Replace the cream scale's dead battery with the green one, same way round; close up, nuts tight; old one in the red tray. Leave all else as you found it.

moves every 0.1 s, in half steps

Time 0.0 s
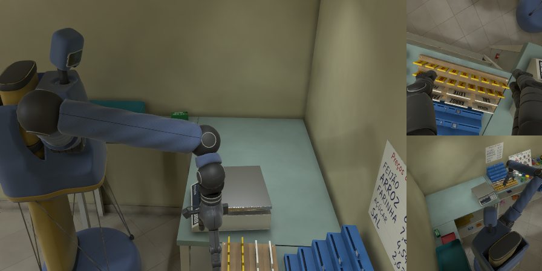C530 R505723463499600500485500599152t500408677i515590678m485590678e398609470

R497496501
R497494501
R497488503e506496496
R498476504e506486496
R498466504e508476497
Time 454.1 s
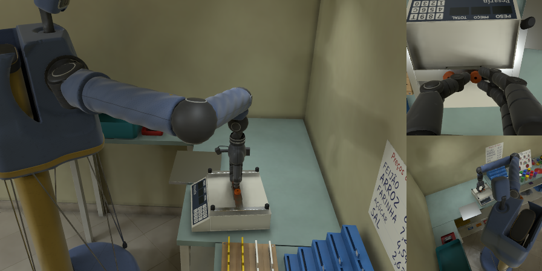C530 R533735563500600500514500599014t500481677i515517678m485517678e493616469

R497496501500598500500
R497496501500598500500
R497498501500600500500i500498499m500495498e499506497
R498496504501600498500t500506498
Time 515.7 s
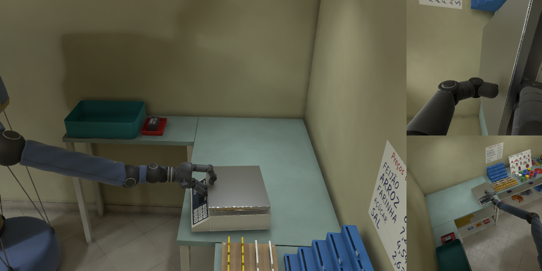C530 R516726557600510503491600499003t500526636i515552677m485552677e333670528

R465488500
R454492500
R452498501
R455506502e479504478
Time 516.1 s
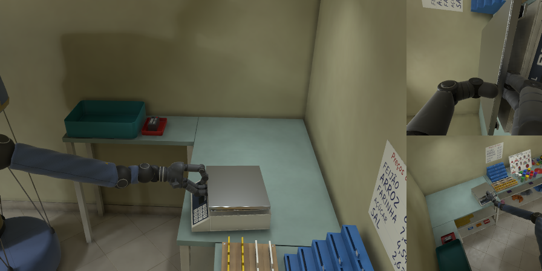C530 R507725557600510503490600499003t500526636i515552677m485551677e328669520

R455510502e483502479
R454512501
R452508501
R454498501
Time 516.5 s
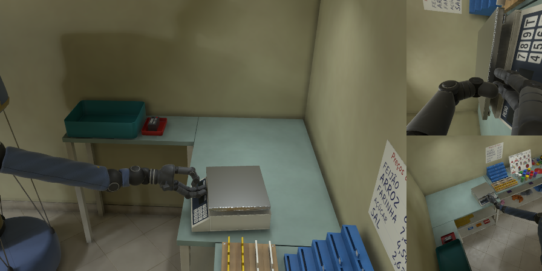C530 R498728556599510503490600499002t500526636i515550677m485550677e323668513

R454494501
R455488502
R455484502t500500501
R456480500
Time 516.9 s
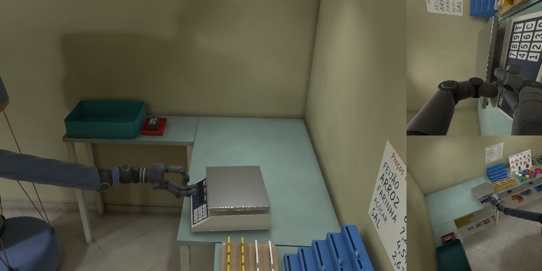C530 R489726556599510503490599499001t500526637i515550677m485550677e317666506

R458480501t500500502
R473486501t500500502
Rt500500503
Rt500500501
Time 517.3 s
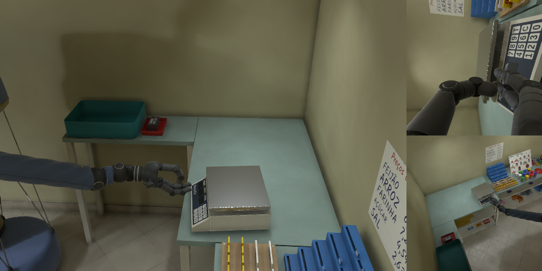C530 R484724556599510503490600499001t500526640i515550677m485550677e313665502

Rt500500498
Rt500500497
hold
hold
R497496501
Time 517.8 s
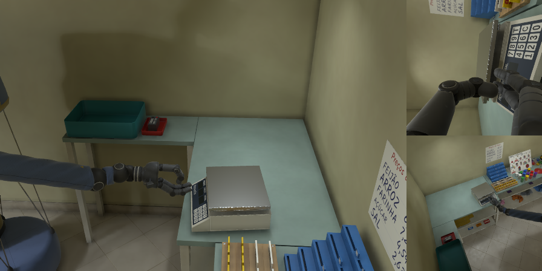C530 R484724556599510503490600499001t500526637i515550677m485550677e313665502

hold
Rt500500501
R497496503t500500502
Rt500500502
R497480503500500504500t500458534i500486501m500486501
R495452502501500513500t500431538i500494501m500494501e495454481
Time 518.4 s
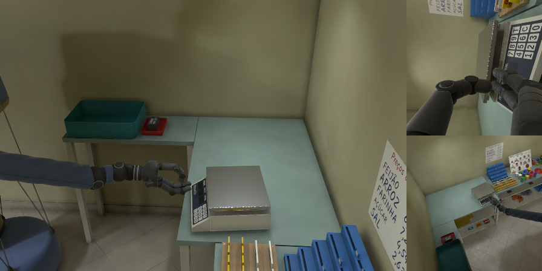C530 R484722556599512503488599500014t500507659i515544678m485544677e313664501

R492428503499500522500t500429529i500505501m500505501
R491422505500500524500t500448509i500519501m500519501
R492428503500500524500t500464501i500525500m500525500
R496438505499500522500t500469499i500526500m500527500
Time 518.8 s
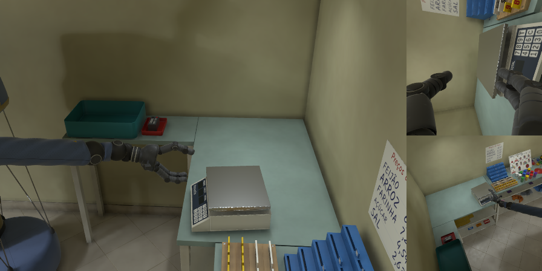C530 R483708556596528503472596499104t500437678i515564679m485563679e310651495

R497446503498500519500t500471498i500526499m500527499
R497454503500500515500t500476499i500519500m500518501
R494466504500500511500t500485499i500514499m500514499
R496482505499498506500
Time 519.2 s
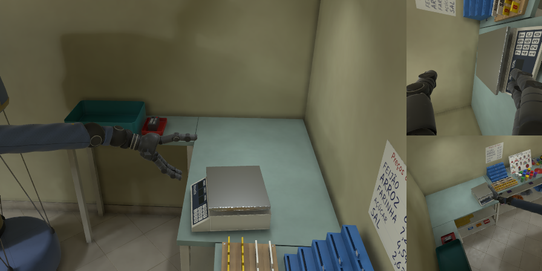C530 R482701556593536502464593499152t500408677i515589678m485589678e310643494

Rt500499500
Rm500501500
hold
hold
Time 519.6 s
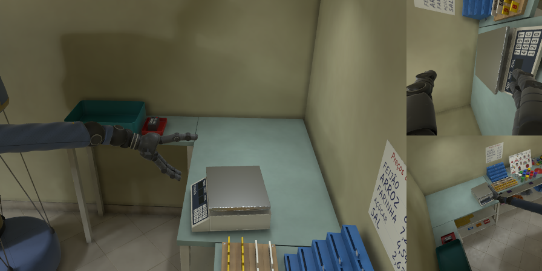C530 R482701556593537503463593499152t500408677i515590678m485591678e310643494

hold
R498496504
hold
hold
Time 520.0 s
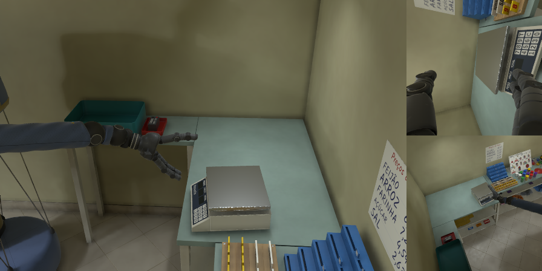C530 R482701557593537503463593498152t500408677i515590678m485591678e310643494

R498496504
hold
hold
hold
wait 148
done
